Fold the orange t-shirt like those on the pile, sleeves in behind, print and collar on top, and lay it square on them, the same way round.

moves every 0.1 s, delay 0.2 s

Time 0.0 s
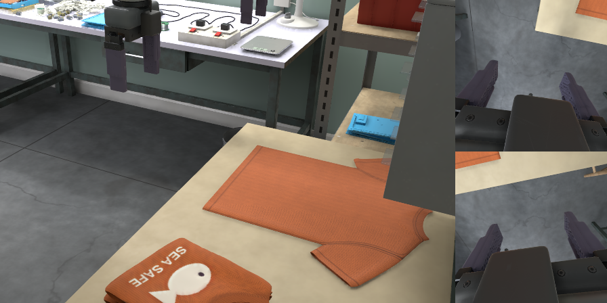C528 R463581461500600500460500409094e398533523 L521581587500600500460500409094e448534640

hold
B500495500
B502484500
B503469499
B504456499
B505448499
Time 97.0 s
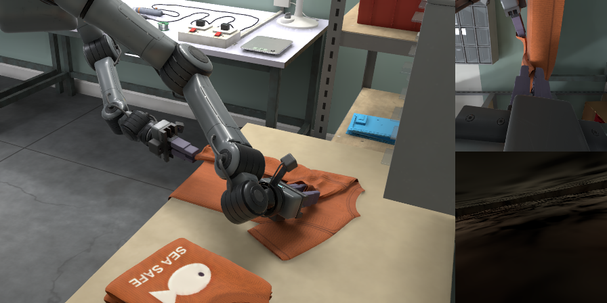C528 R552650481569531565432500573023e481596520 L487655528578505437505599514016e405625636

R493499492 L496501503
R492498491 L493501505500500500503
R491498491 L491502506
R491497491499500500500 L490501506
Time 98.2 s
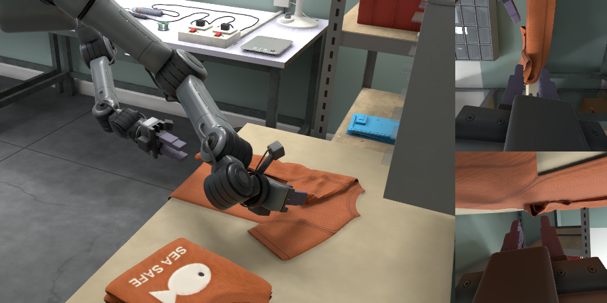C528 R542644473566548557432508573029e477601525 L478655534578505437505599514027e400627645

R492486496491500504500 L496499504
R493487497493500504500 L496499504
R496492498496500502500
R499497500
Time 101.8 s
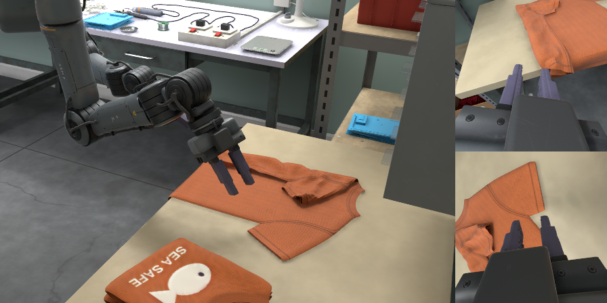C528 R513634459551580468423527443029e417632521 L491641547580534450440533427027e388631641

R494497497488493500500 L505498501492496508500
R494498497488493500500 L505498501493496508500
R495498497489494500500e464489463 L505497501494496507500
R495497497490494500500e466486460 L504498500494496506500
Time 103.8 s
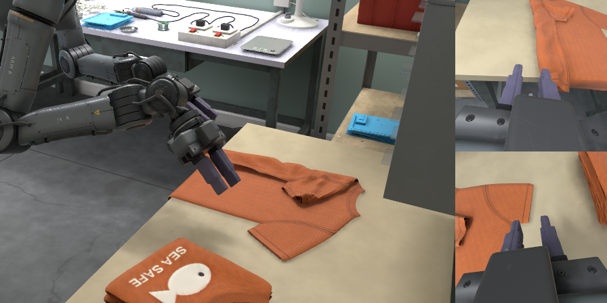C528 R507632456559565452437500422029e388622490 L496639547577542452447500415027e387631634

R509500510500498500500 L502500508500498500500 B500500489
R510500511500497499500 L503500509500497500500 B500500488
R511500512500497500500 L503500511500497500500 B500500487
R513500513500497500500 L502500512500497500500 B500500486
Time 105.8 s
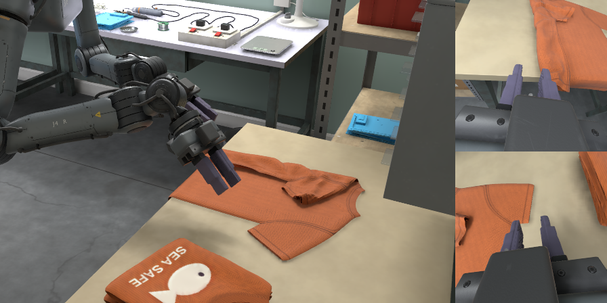C528 R507632456560564452438500422029e387618471 L496639548577542452447500415027e399632643

R520500521500496500500 L504500519500495500500e497500507 B500500476
R520500521500495500500 L504501520500495500500 B500500476
R520500522500495500500 L505500520500495500500 B500500476
R520500523500495500500 L505500520500495500500 B500500475
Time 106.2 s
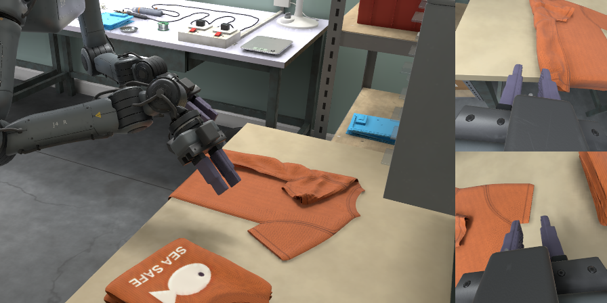C528 R507632456560564452437500422029e388618469 L496639548577542452447500415027e401632644

R520500522500495500500 L505500519500495500500 B500500475
R520500521500495500500 L505500518500495500500 B500500476
R520500521500495500500 L505500518500495500500 B500500477
R519500521500495500500 L505500519501495500500 B500500477
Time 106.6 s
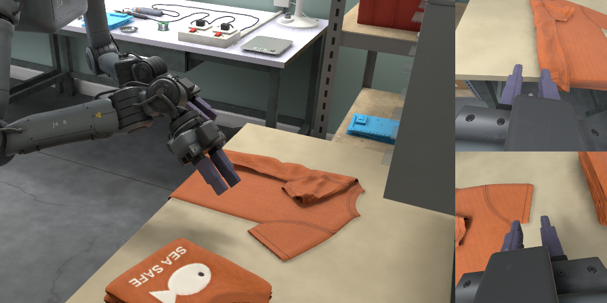C528 R507632456560564452437500422029e388618468 L496639548577542452447500415027e404632646

R519500521500495500500 L504500519501496500500 B500500477
R519500521500496500500 L504500518500496500500 B500500477
R519500520500496500500 L504500518500495500500 B500500478
R518500518500495500500e514499502 L505500517500495500500 B500500478
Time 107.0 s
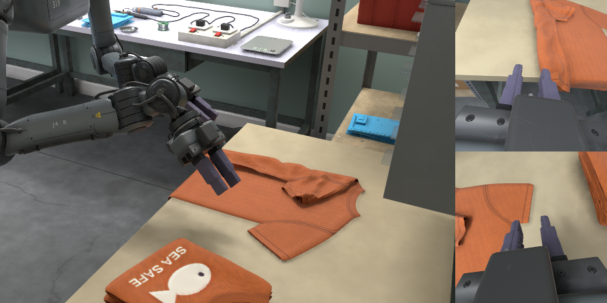C528 R507632456560564452438500422029e388618469 L496639548577542452447500415027e408632647

R517500519500495500500e513499503 L504500516500496500500 B500500479
R516500518500496500500 L504500516500496500500 B500500480
R516500518501496499500 L504500516500496500500 B500500481
R516500517501496499500 L504500515500496500500 B500500481
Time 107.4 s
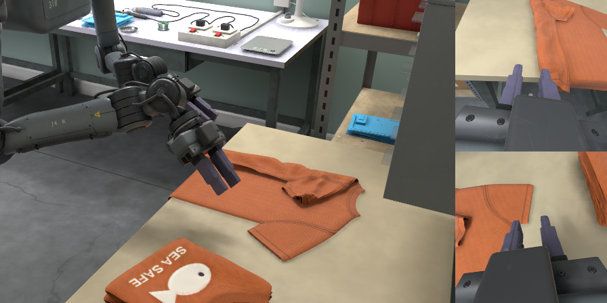C528 R507632456560564452438499422029e387617469 L496639548577542452447500415027e411631648

R515500516500497500500 L503500514500496500500 B500500482
R514500515500497500500 L503500514500496500500 B500500483
R514500514500497500500 L504500513500497500500 B500500483
R513500514500497500500 L504500512500497500500 B500500484
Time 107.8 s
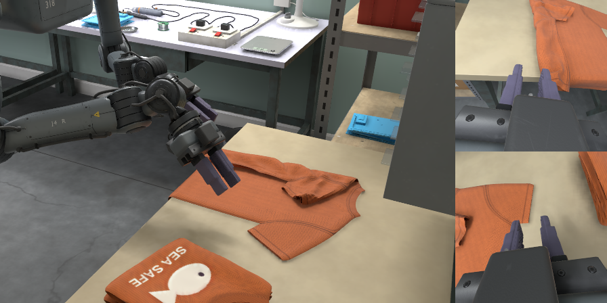C528 R507632456560564452437500422029e387617471 L495639548577542452447500415027e414631649

R512499513500497500500 L503500511500497500500 B500500486
R511500512500497500500 L502500510500497500500 B500500487
R510500511500497500500 L502500510500498500500e501499506 B500500488
R509500510500498500500 L503500509500498500500e502499507 B500500489
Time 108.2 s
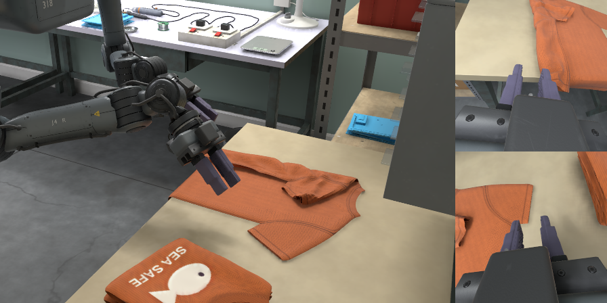C528 R507632456560564452437500422029e387617472 L496639547577542452447500415027e415631650

R509500509500498500500 L503500508500498500500 B500500490
R508500507500498500500 L502500507500498500500 B500500491
R506500506500498500500 L501500506 B500500492
R505500506 L501500505500499500500 B500500493
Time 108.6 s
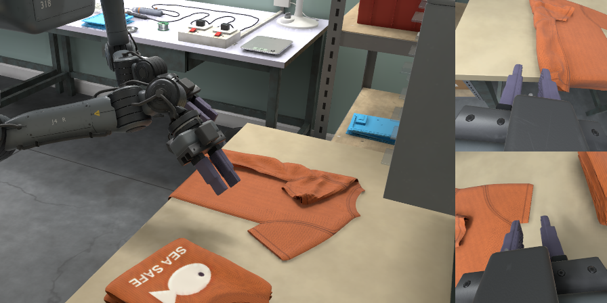C528 R507632456560564452437500422029e387617473 L496639548577542452447500415027e418630651

R505500505500499500500 L501500505500499500500 B500500494
R504500504 L501500504500499500500 B500500496
R502500503 L501500502500499500500 B500500497
R501500502 L500500501
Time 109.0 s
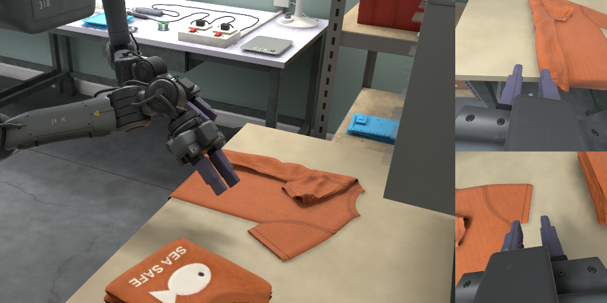C528 R507632455560564452437500422029e386617473 L496639547577542452447500415027e419630651

R501500501 L500500501
R502500502500499500500 L501500502 B500499500
R502500503 L502500504 B500497500
R502500504 L502500505 B500495500
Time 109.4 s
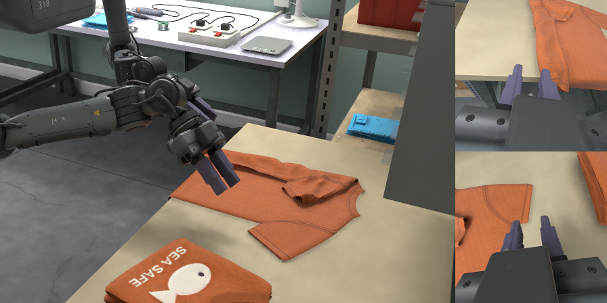C528 R507632456560564452437500422029e387617473 L495639548577542452447500415027e419630651

R502500506 L502500505 B500493500
R503500508 L504500507 B500491500
R505500509 L505500509 B500489500
R506500511 L505500511 B500488500
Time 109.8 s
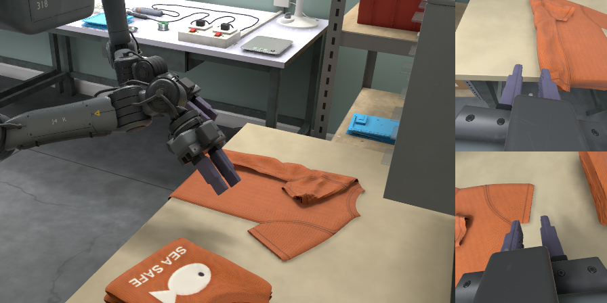C528 R507632456560564452438500422029e387616470 L496639548577542452447500415027e419629652

R505500512 L505500512 B499487500
R505500513 L506500513 B499486500
R506500514 L506500514 B500485500
R507500514 L506500513 B500485500
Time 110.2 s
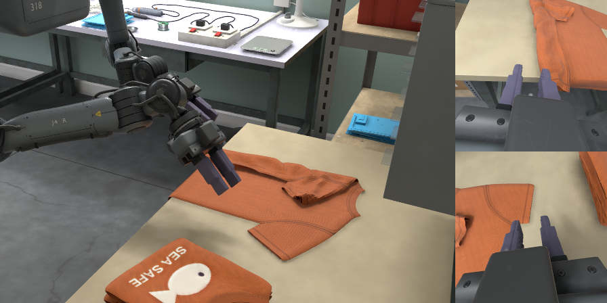C528 R507632456560564452438500422029e387615466 L496639548577542452447500415027e418627652

R508499513 L507500513 B500485500
R506500514 L507500514 B500484500
R505500514 L506500514 B500484500
R506500513 L506500513 B499486500
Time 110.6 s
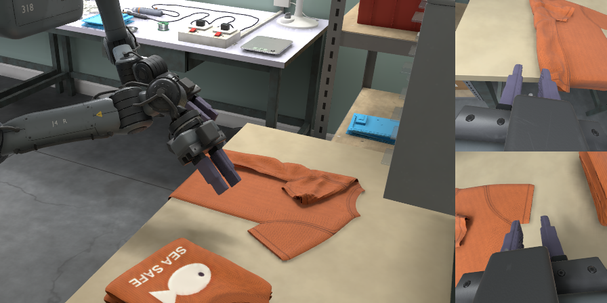C528 R507632456560564452438500422029e389613459 L496639548577542452447500415027e417624653

R506500512 L506500513 B499487500
R506500513 L506500513e507492513 B500487500
R505500511 L505500510e506492512 B500489500
R504499507 L504500508e504493509 B500490500
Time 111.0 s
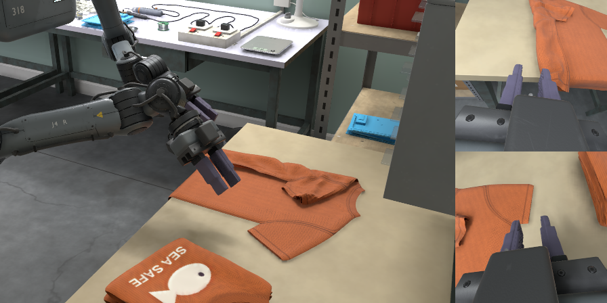C528 R507632456560564452438500422029e390612455 L496639548577542452447500415027e416621654

R503501507 L503500508e503495508 B500492500
R502501507 L502500506e502496506 B500494500
R502500505 L502500504e501497503 B500496500
L502500502e501498502 B500497500
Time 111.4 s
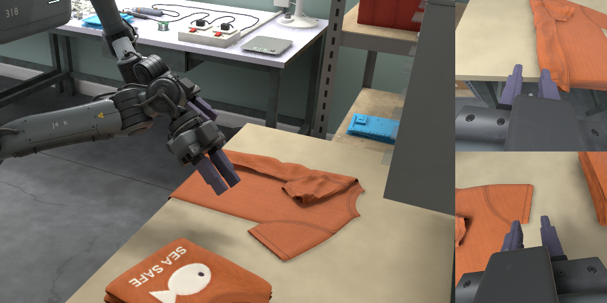C528 R507632456560564452438500422029e391611451 L496639548577542452447500415027e416618654

R501500500 L501500501e501500501
hold
hold
hold
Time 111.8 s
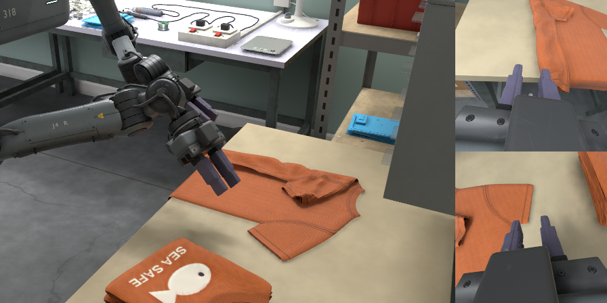C528 R507632455560564452438500422029e391611450 L496639547577542452447500415027e416617654

hold
hold
R496500502499498499500 L503498497499499502500
R492500506499497498500 L506496495498499504500
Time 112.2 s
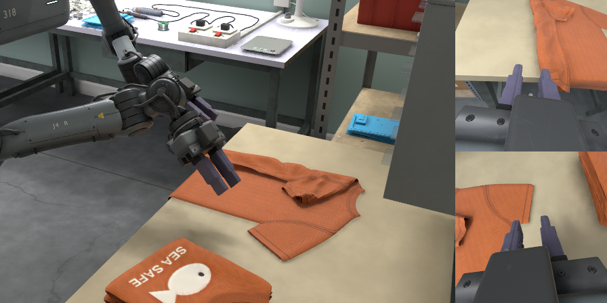C528 R507632456560564452438500422029e392611450 L496639548577542452447500415027e416617654

R490500507499496498500 L508495493498499505500
R489500507499495498500 L509495492498498506500
R488500508499495497500 L510495491497498507500
R487501509498494497500 L510495490496498507500
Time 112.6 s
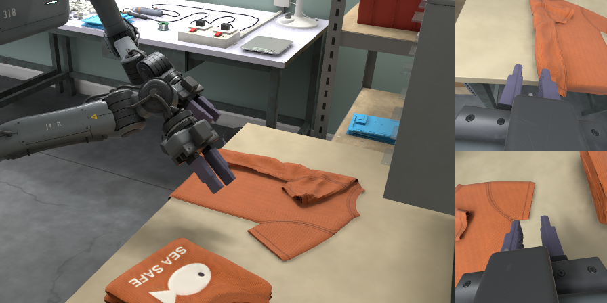C528 R504632458563562454441500419029e388611448 L498637546575545452448496415027e419618652

R486501510498493497500 L511494489496497508500
R486502510498493496500 L512494489497497509500
R485502511498493496500 L513494487496498509500
R485502512498493496500 L514494486496498509500
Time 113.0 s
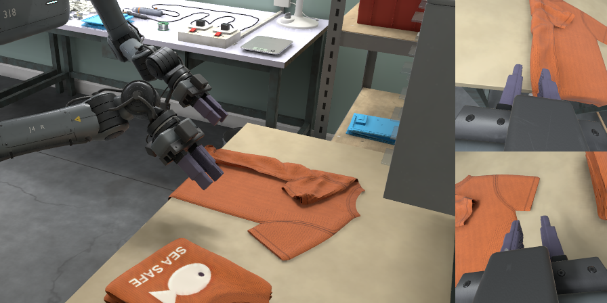C528 R498632462571557460450501413029e380610442 L503634541571552453454484413027e424621645

R484503512498493496500 L514496486496497509500
R484503512497492496500 L515496485496497510500
R484504512497492495500e489490487 L515497484495497510500
R484504513498492495500e489492489 L515498484495496510497
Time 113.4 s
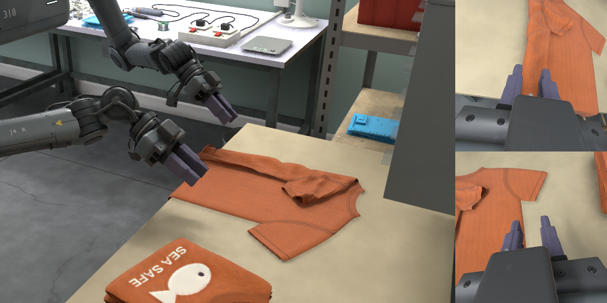C528 R492633467578552465459501409029e375608438 L509632535566557452459474412027e426624636

R483505514498493494500 L516500484496496510500
R482507514498493493500 L517501484497495510500
R483508514498493492500 L517501484497494510500
R483509514499494492500 L516501483497493510500
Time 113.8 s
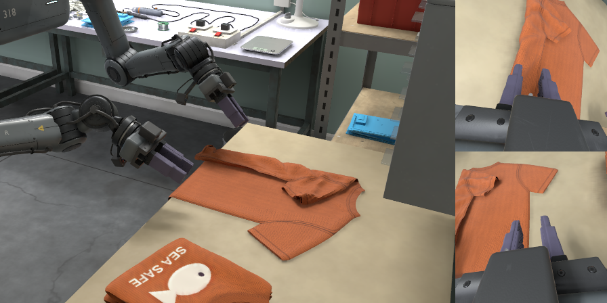C528 R484635473585544473470500405029e370605433 L516632528560564451469462413025e427629616

R483510514499494492500 L516501483498492509500
R484511514498494492500 L517501483498493509500
R486512513498494493500e492503502 L517502484497493509500
R489512511498494493500 L516502484497493508500
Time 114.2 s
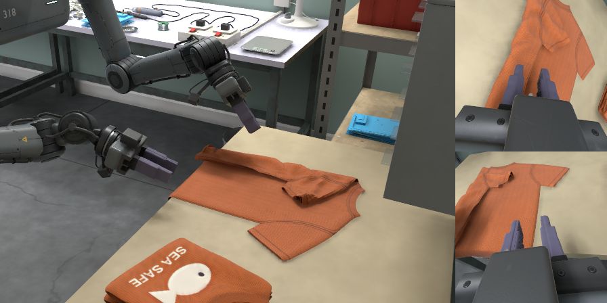C528 R476639480593532482481501402029e363607434 L524632520554571455487454412024e434627596

R491512508499495493500 L516502484498493508500
R492513508499495493500 L515502484498494508500
R494512507499496492500 L514502485498494507500
R495513506500497492500 L513503485498494507500
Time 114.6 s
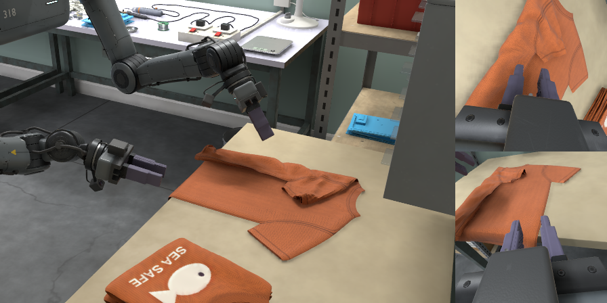C528 R471645484597521489489500401029e360609435 L532633512548576457503450413024e440622586

R496514505500498493500 L513504486498494507500
R496514504499498494500 L512503487498495506500
R497513504499498494500 L511503488498495505500
R498512503500498495500 L511504489499496505500
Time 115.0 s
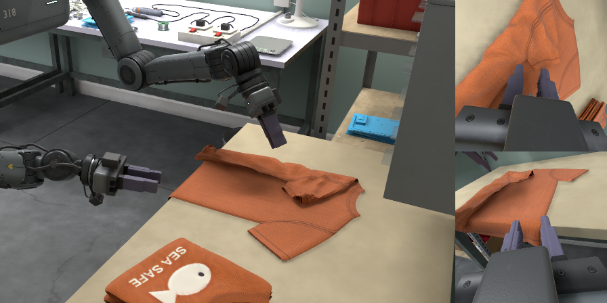C528 R469650487599511493493500400029e359611438 L537635506544580459515448416024e445618581

R499512502500499495500 L509504490499497505500
R500510501500499496500 L508502491498497504500
R499506501500499498500 L505501495499498502500
R499502500
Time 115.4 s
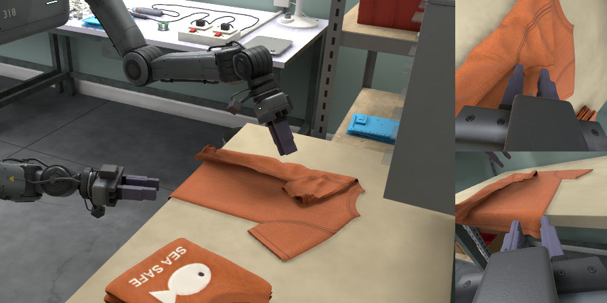C528 R468655488600502496496500400029e359615442 L541636501540582460524448418024e450612575

hold
hold
hold
R501500500 L500500501
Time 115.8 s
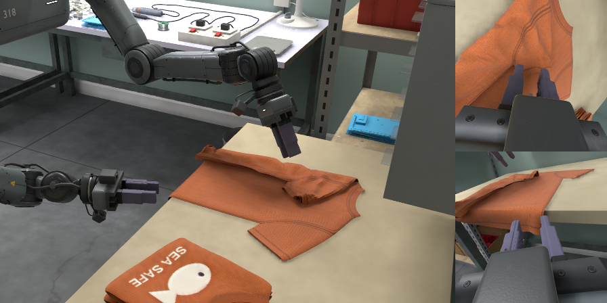C528 R468657488600500497497500400029e359616444 L543637500539583460526448419024e451611574

R501500501 L501500502500499500500 B500500498
R501500503500499500500 L501500504 B500500497
R502500503 L501500505500499500500 B500500496
R503500503500499500500 L502500507 B500500495
